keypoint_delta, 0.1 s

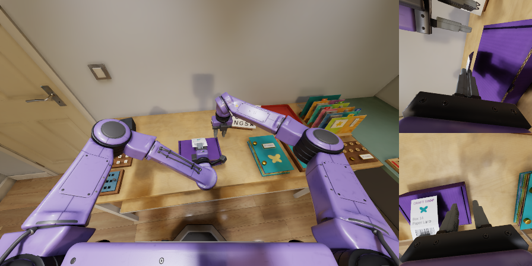R 108 561 460, 0 100 0, 99 0 12, 34. L 1 558 382, -11 34 93, 4 94 -34, 0. Base. Head 0 50. Camera 1503, 0 77 64, 100 0 0

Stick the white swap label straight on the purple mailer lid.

R500500500 L500512497500496502500505499 B500500500 E500500
